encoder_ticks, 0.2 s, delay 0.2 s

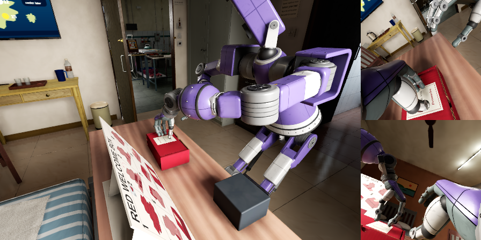R joints 32 79 -61 138 -83 -67 134, 415 -208 897, 87 27 -42, 45 -5 89, 60, tips 15 9 124, 22 84 125, 4 85 125, -12 85 122. L joints 117 14 -96 83 93 -47 -11, 525 -116 847, 0 2 -100, -22 97 2, 28, tips 15 -26 125, 21 -69 126, 4 -68 125, -12 -69 122. Torso joints 351. Base. Camera 762 561 1254, -37 -82 -43, -91 42 -2
2417,2948,1359,3615,1101,1283,3573,60,15,9,124,22,84,125,4,85,125,-12,85,122,3381,2212,954,2993,3103,1518,1925,28,15,-26,125,21,-69,126,4,-68,125,-12,-69,122,351,0,0,2048

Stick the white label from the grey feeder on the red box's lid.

2417,2948,1359,3615,1101,1283,3573,60,15,9,124,21,84,125,4,85,125,-12,84,122,3386,2226,945,3046,3071,1525,1977,28,16,-26,125,21,-68,125,4,-69,126,-12,-69,122,351,0,0,2048
